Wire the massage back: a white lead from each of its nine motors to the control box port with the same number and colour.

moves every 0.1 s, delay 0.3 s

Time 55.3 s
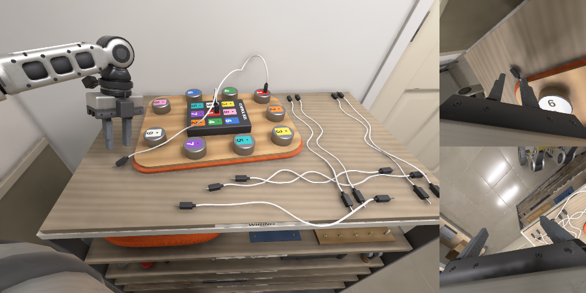C543 R619535254500600500411500545110e613497184 L437587343483592465543539581032e398533309 E526543

L501498499512451519500
L501498499512451519500
L501498499512451519500
L501499499513451518500e500497501
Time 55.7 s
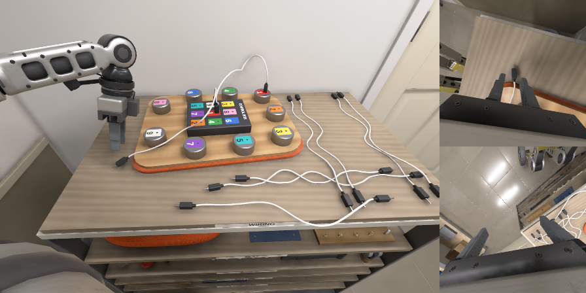C543 R619535254500600500411500545110e613497184 L437586343480593468467525591032e398533309 E526543

L501500499513452518500
L501500499513452517500
L501501499514451517500
L501501499515451517500
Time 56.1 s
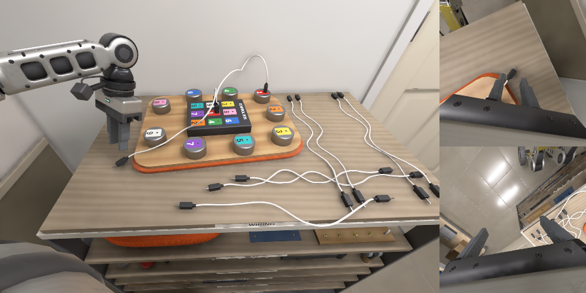C543 R619535254500600500411500545110e613497184 L438585342477593470411493546032e398532309 E526543

L502502498515451517500
L502502498515451516500
L501502499515451515500e500497501
L501501499516451515500
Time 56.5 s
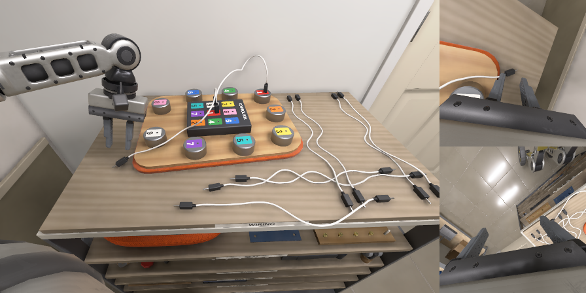C543 R619535254500600500411500545110e613497184 L438586341475593474410467472032e398533309 E526543

L501501499516451515500
L501502499516452514500
L501501499516455513500
L501501498513463511500
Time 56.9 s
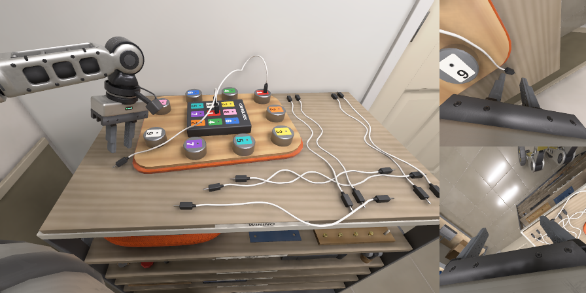C543 R619535254500600500411500545110e613497184 L439587341472593476462466414032e398532309 E526543

L501501499510472508500
L501501500506484504500
L500500500
hold
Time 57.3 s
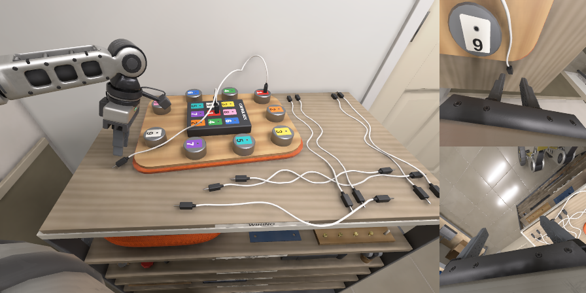C543 R619535254500600500411500545110e613497184 L439587340470593478519484403032e398533309 E526543

hold
hold
L497507499496494499488
L493514499493489497500
L493517499494489497500
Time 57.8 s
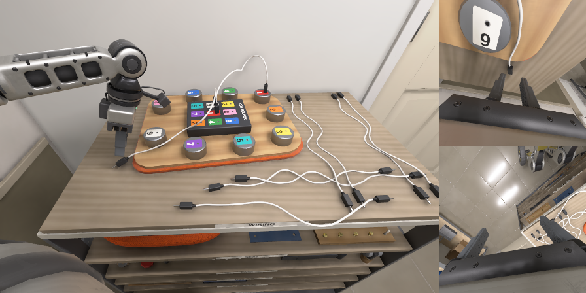C543 R619535254500600500411500545110e613497184 L439587340470593479524486404032e398533309 E526543

L495516499496492498500
L498515499497496499500
L499513500
hold
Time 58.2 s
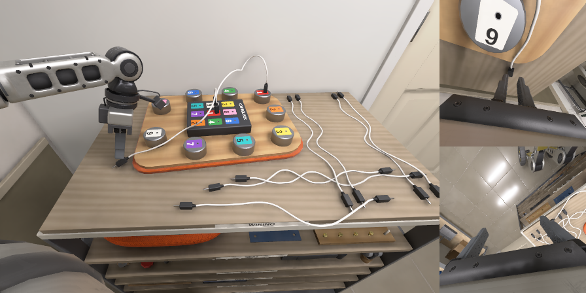C543 R619535254500600500411500545110e613497184 L437593340477592468536477409020e398534309 E526544

L500502500500500500480
hold
hold
hold
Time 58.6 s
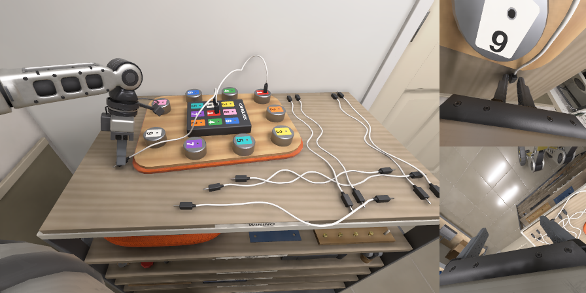C543 R619535254500600500411500545110e613497184 L436597340478591465538475411020e398535309 E526544

L500497500
L501485500500501498500
L502472501500503494500
L504465502498508484500
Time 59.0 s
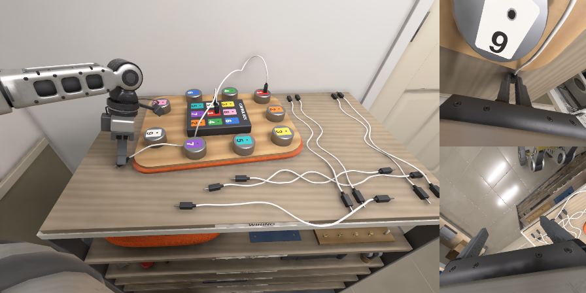C543 R619535254500600500411500545110e613497184 L436597340478591465538475411012e398535309 E526543

L506462504497512474500
L507463504498514470500
L508464504499515469500
L509469505501515468500
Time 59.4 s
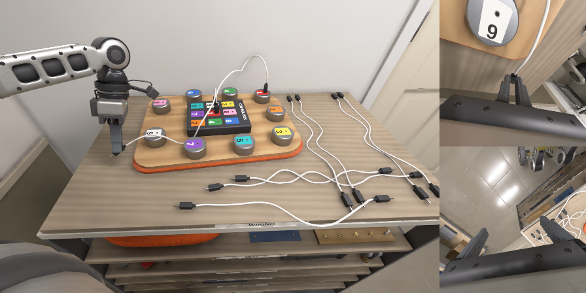C543 R619535254500600500411500545110e613497184 L438583341495593465521466408012e394532305 E526543

L511475506503514468500
L514484508505513468500
L517493509506513468500
L520504511507512470500
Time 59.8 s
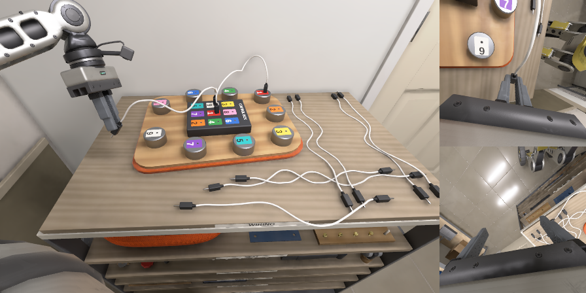C543 R619535254500600500411500545110e613497184 L442569343531587463483466407012e391530301 E526543

L520511511508510472500
L517511509507507478500
L511509506505504486500
L506505503503502493500
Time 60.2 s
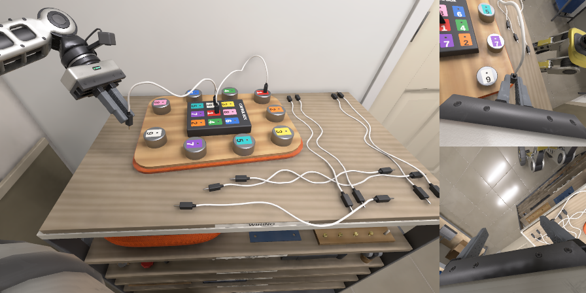C543 R619535254500600500411500545110e613497184 L450569347561570462456489411012e391532301 E526543

hold
hold
hold
hold
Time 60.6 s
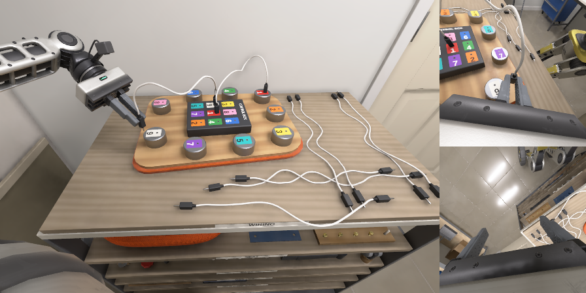C543 R619535254500600500411500545110e613497184 L454572349568563463452500412012e392533302 E526543

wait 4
L503503508
L507506516
L509508519
L508508518500500499500
L505510512
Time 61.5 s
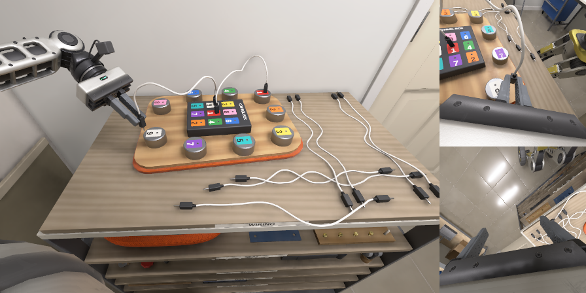C543 R619535254500600500411500545110e613497184 L455573351568563463452500412012e394534305 E526543

L503511506
L501511502
L500509501
L500508500
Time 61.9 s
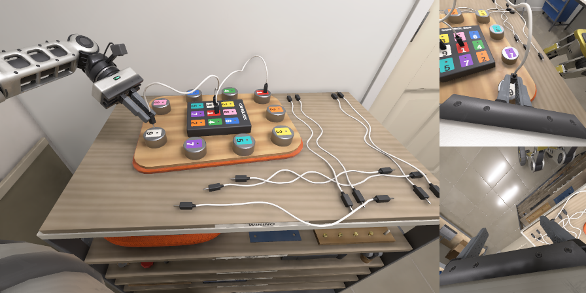C543 R619535254500600500411500545110e613497184 L457577357569562462452500412012e399537310 E526543

L500507500
L500506500
L500504500
hold
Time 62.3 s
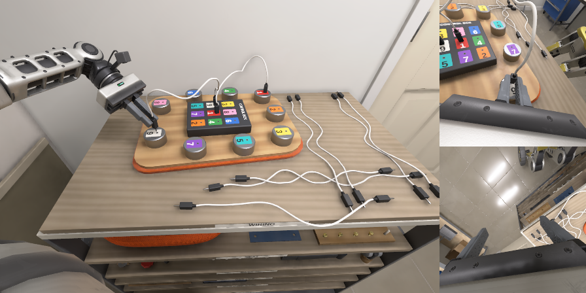C543 R619535254500600500411500545110e613497184 L458580358569562462452500412012e399538310 E526543

hold
L500501500
L500502500
L500504500500500501500
L500505499
L500505499
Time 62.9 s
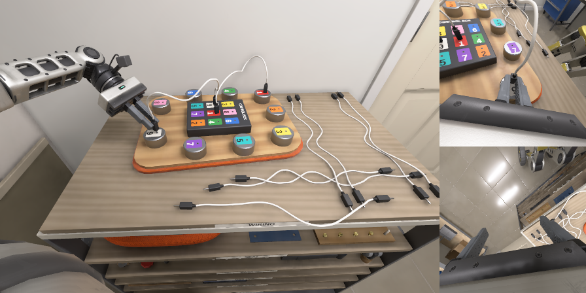C543 R619535254500600500411500545110e613497184 L458582358569562463452500412012e399538310 E526543

hold
hold
L500506500
L500509500500500502500
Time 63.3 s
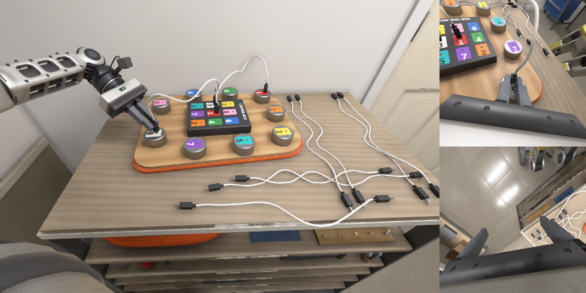C543 R619535254500600500411500545110e613497184 L458583358569562463452500412012e399538310 E526543

L501512499
L501514499501500503500
L501511499
L501512499
hold
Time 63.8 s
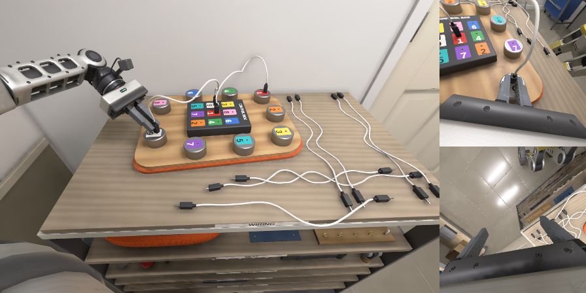C543 R619535254500600500411500545110e613497184 L458584358569563463453500412012e400539310 E526544

hold
L502512499
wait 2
L501509499
L500506500499501501500
L500503500499500500500
L500501500499500500500
L499499500
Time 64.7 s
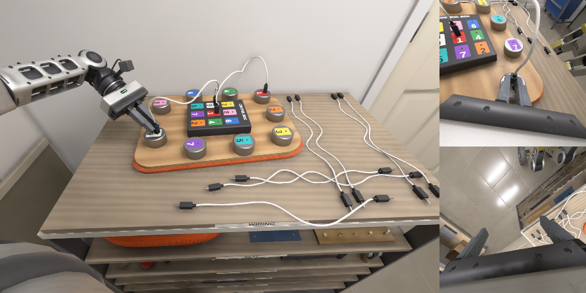C543 R619535254500600500411500545110e613497184 L458584358569563463452500412012e400539311 E526543

L499498500500500499500
L499498500500500499500
hold
hold
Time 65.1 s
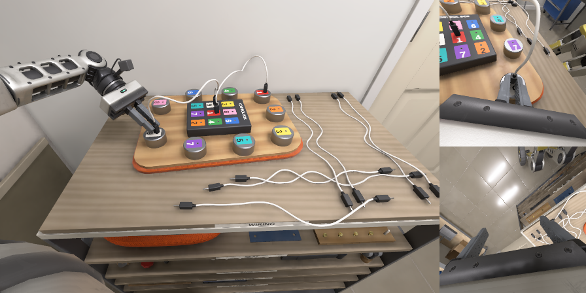C543 R619535254500600500411500545110e613497184 L458584358569562462452500412012e400539310 E526543

L499498500500500500511
hold
hold
hold
L496495503
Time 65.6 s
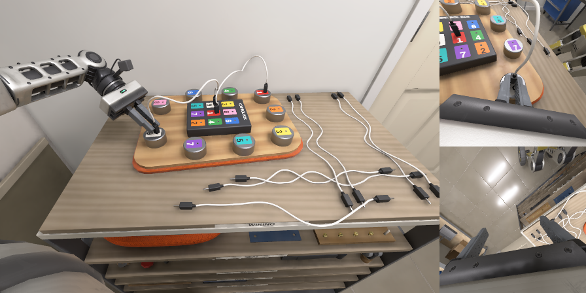C543 R619535254500600500411500545110e613497184 L458584358569562463452500412023e400539310 E526544

L487485507
L483471510503502499500
L486458508508505498500
L497448503513509497500
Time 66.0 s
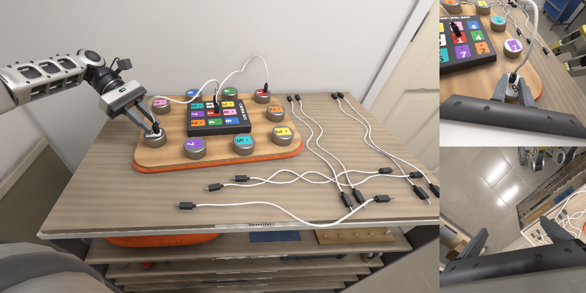C543 R619535254500600500411500545110e613497184 L456582359569562462452500412023e400538310 E526543

L509444498518513496500
L523448493521516496506e499486500
L535456488522517496500e501488502
L545468484522517496500e503493503
